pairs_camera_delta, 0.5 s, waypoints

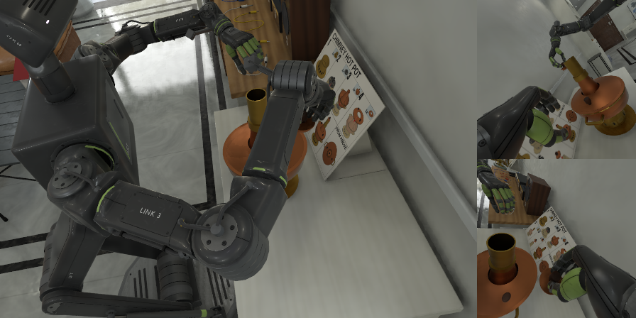R 147 -101 826, 2 57 82, 59 -67 45, 15, tips 15 30 124, 21 60 126, 4 61 125, -13 54 122, -28 57 109. L 28 -276 1107, 43 86 28, -40 -10 91, 42, tips 15 -18 125, 21 -75 125, 4 -75 125, -13 -76 122, -27 -78 109. Base. Camera 1623, -15 -67 -73

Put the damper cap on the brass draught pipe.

R: position x=-81 y=-80 z=+4 rotation rx=-1.9 ry=-8.7 rz=-9.3 grip=-15 thumb thumb_x=+2 thumb_y=+13 thumb_z=-4 index index_x=-1 index_y=-9 index_z=-3 middle middle_x=+0 middle_y=-4 middle_z=-2 little little_x=+0 little_y=+0 little_z=+0 | L: position x=+0 y=+0 z=+0 grip=-1 thumb thumb_x=+0 thumb_y=+0 thumb_z=+0 index index_x=+0 index_y=+0 index_z=+0 ring ring_x=+0 ring_y=+0 ring_z=+0 little little_x=+0 little_y=+0 little_z=+0 | base forward=+0 left=+0 turn_left=+0.0
